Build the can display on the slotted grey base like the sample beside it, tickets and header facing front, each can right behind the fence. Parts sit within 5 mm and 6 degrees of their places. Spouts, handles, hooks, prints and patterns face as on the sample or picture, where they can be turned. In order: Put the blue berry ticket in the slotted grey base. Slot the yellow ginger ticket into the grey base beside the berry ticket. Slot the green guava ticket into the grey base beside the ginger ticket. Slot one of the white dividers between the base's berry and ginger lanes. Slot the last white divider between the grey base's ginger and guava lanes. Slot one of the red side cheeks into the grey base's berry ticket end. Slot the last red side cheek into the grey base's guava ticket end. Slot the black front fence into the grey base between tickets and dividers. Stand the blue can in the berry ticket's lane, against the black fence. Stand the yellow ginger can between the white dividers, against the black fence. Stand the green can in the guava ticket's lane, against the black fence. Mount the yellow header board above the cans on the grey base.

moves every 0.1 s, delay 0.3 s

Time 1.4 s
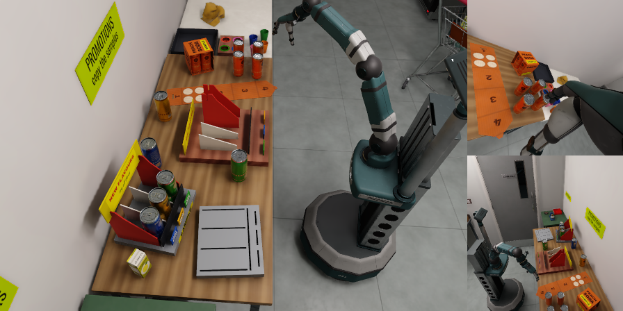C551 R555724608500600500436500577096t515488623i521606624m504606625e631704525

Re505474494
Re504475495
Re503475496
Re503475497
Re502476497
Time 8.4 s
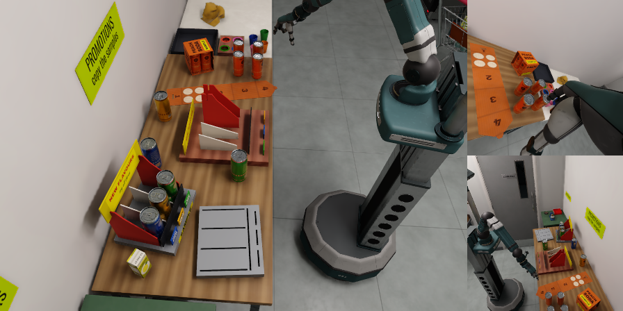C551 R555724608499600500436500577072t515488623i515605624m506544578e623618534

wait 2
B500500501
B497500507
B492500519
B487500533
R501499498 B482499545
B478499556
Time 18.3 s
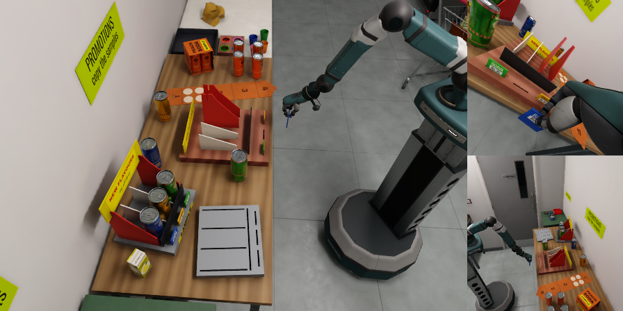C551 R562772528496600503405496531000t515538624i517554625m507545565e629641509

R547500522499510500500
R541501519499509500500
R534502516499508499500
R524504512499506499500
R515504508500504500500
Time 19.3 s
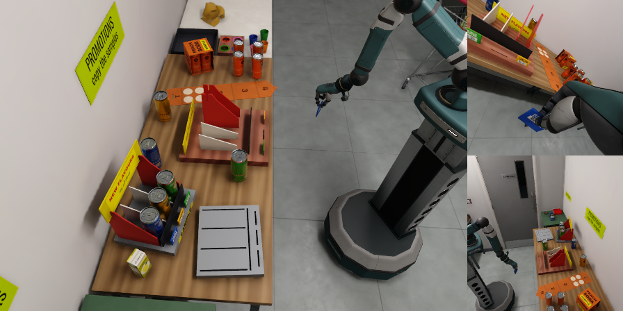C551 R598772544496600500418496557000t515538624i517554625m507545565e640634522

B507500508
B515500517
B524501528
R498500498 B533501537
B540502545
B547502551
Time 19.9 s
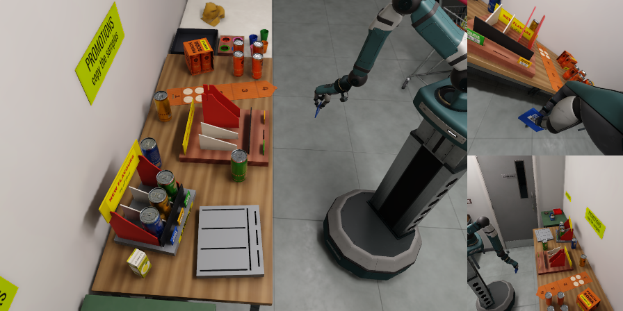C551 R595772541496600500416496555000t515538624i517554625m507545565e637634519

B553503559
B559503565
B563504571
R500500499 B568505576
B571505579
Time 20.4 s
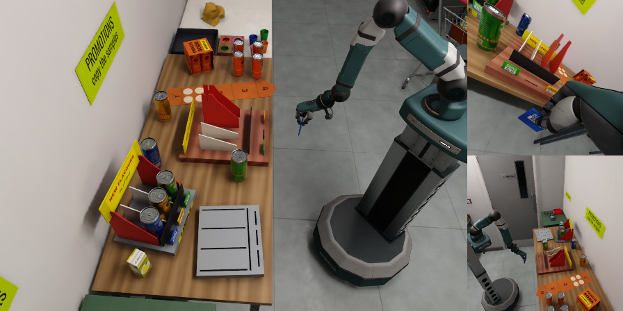C551 R566772505496600499407497538000t515538624i517554625m507545565e609634489

B574506580
B574506581
B575506583
B574506581
B573506579
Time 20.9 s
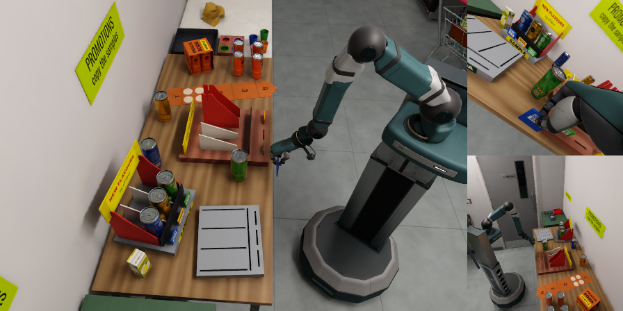C551 R536772445496600498401497510000t515538624i517554625m507545565e582634440

B570505576
B566505571
B561505567
B556504561
B550503553
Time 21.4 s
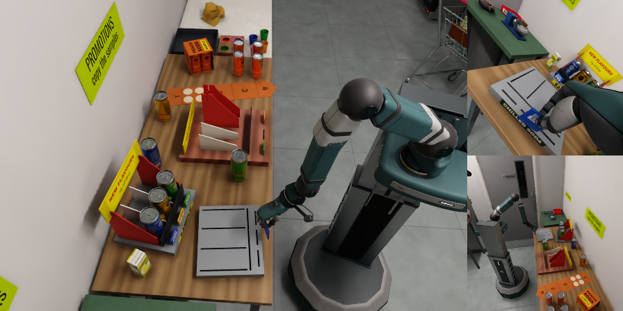C551 R525772382497600497401497484000t515538624i517554625m507545565e571634395

B543503546
Rt501506498i500496499 B536502539
B528502530
R500500501 B520501520
B512501512
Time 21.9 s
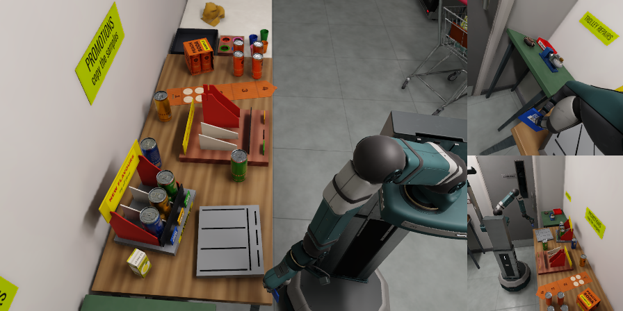C551 R529772327498600497408497462000t515538624i517554625m507545565e572634347

R500499502
R500499501
hold
Ri501494498
hold
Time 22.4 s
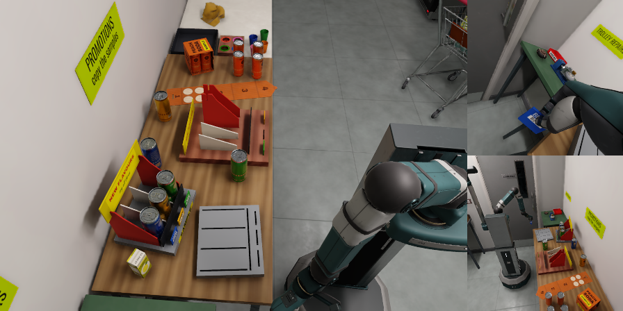C551 R532772314498600497410497457000t515539624i516555626m507545565e572634339

hold
hold
hold
R499497507500502500500 B500500500
R497495515500504500500
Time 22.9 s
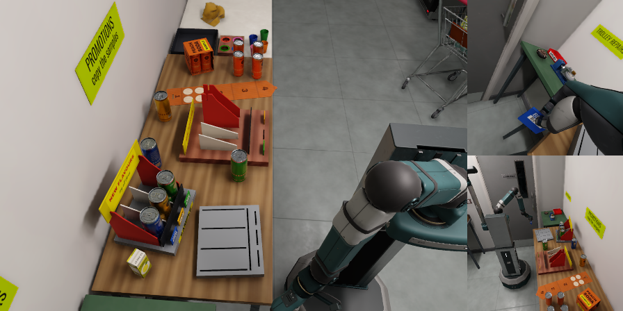C551 R532772314498600497410497457000t515539624i516554626m507545565e573634339

R495493527499507500500
R493493537499510500500
R491495546499512500500
R490497551500513500500
R489498553500514500500
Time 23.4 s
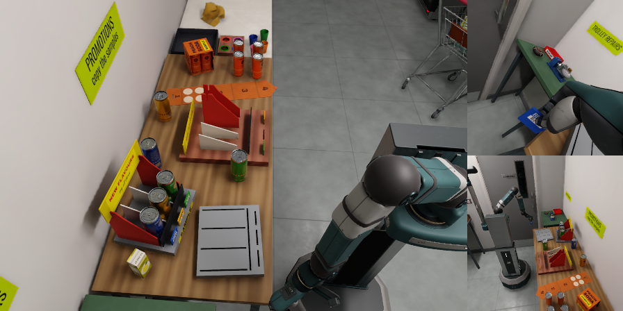C551 R531770320498600496408496462000t515539624i516554626m507545565e572632343

R489499554499515500500
R490501555499515500500
R490502554500514500500
R491503548500513500500
R492504541500511500500
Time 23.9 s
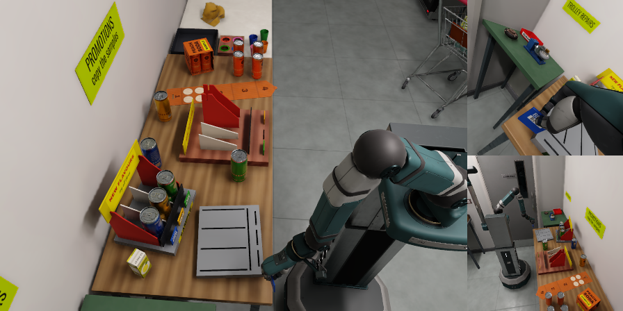C551 R526768344497600495401496485000t515539624i516554626m507545565e569630358

R495506531500508500500
R496506522500506500500
R497507513
R497506506
R498504501
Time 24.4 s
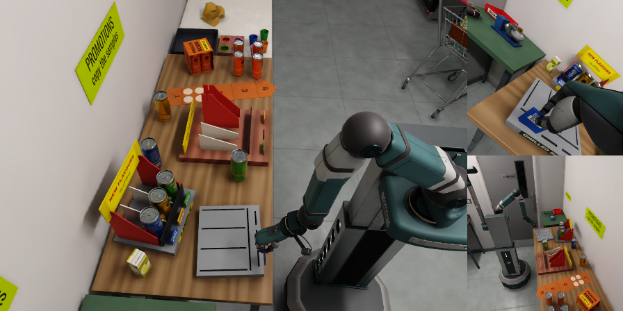C551 R522771367496600495400496507000t515539624i516554626m507545565e566632372

hold
hold
hold
hold
hold
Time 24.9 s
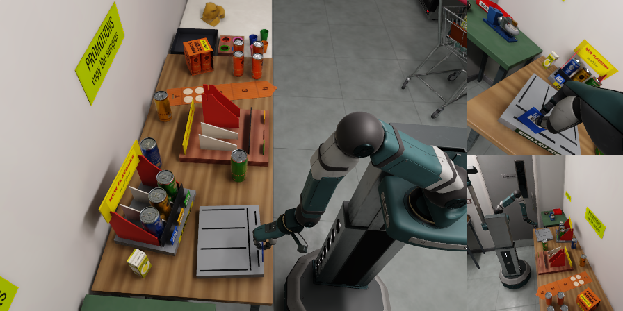C551 R521773369496600495400496509000t515539624i516554626m507545565e565634373

hold
R502500499501499502500
R503500497501497503500
R504500496502497504500
R504500495502497504500
R504501496502497504500
R502501496501497503500
R500503498
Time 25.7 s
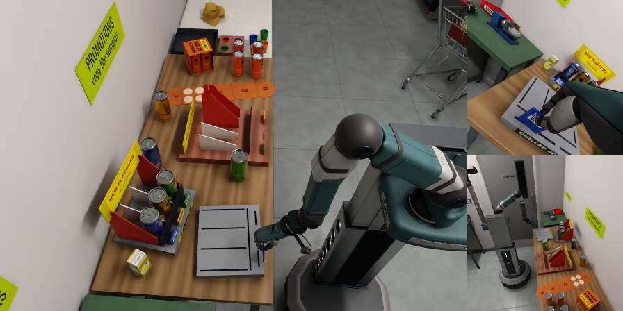C551 R522773368491600497401491505000t515539624i516554626m507545565e564635372

R499505499
R498504500500500500500
R499501500
hold
hold
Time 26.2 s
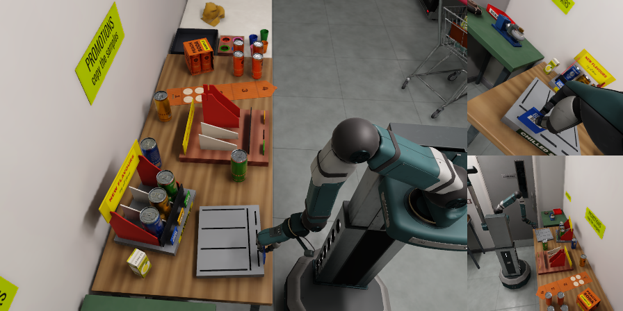C551 R522774367488599498401488502000t515539624i516554626m507545565e563637371

hold
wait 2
R497502499
R494504499
R494505500
R495505501
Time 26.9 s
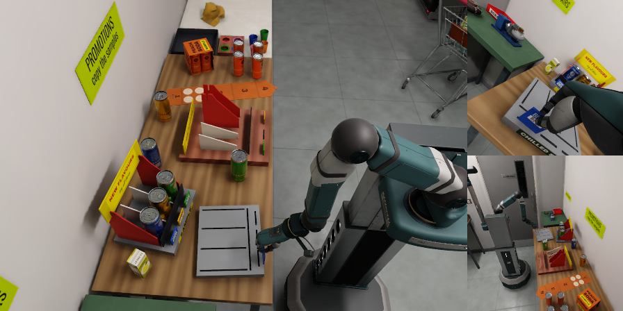C551 R522774367488599498401488502000t515539624i516554626m507545565e563637371

R497506501
R497507500
R497506500
R497506500
R499506501
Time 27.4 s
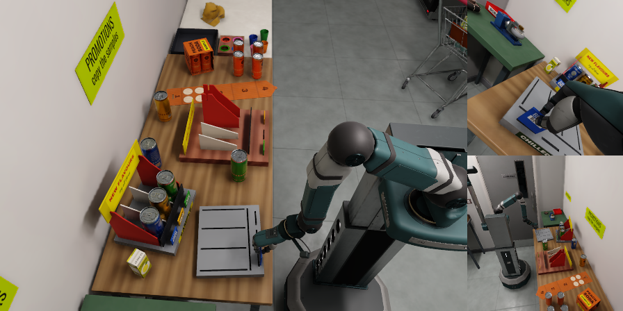C551 R519777367488599498401488502000t515539624i516554626m507545565e561641371

R501505501
R501504501
R501504501
R500503500
hold
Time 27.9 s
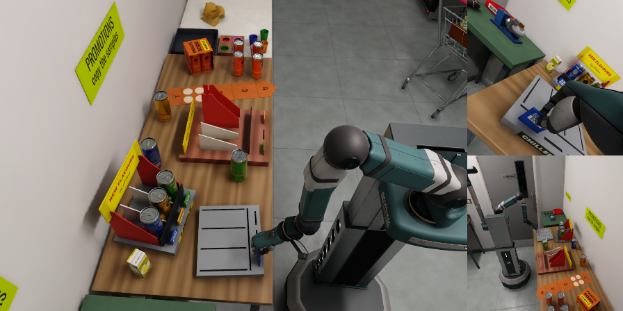C551 R519780367488599498401488502000t515539624i516554626m507545565e559643371

hold
hold
R500503499
R500507499
R500508498
R500507498500499500500t500503499i501495499
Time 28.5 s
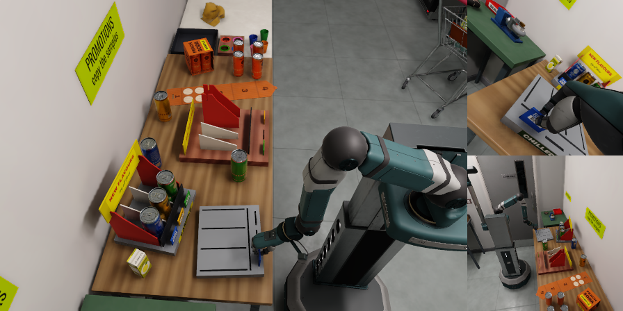C551 R519781367488599498401488502000t515539624i516554626m507545565e559644371

Rt500501500i500498500
Rt500499500i500501500
R500499500t500497500i499503500
R500498500t500495500i499505500
R501496500t500493500i499508499m500499503
